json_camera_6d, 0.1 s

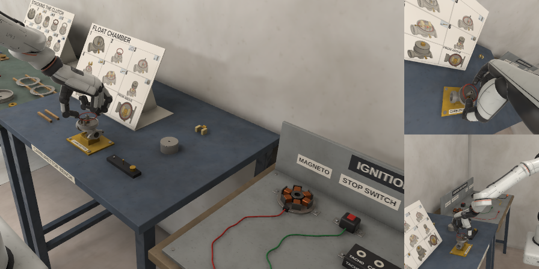R -364 -57 1293, -4 85 52, 95 -13 28, 29, tips 23 31 156, 23 101 158, 9 62 97, -14 58 86, -30 57 78. Camera 717, 4 -86 -51
{"arm": {"position": [-0.364, -0.057, 1.293], "rotation": [-0.311, -0.503, 0.806, 0.950, -0.133, 0.284], "gripper": 0.029, "thumb": [0.023, 0.031, 0.156], "index": [0.023, 0.101, 0.158], "middle": [0.009, 0.062, 0.097], "ring": [-0.014, 0.058, 0.086], "little": [-0.030, 0.057, 0.078]}}

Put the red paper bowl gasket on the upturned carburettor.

{"arm": {"position": [-0.365, -0.046, 1.299], "rotation": [-0.308, -0.507, 0.805, 0.951, -0.133, 0.280], "gripper": 0.026, "thumb": [0.023, 0.033, 0.156], "index": [0.023, 0.100, 0.158], "middle": [0.009, 0.062, 0.097], "ring": [-0.014, 0.058, 0.086], "little": [-0.030, 0.057, 0.079]}}
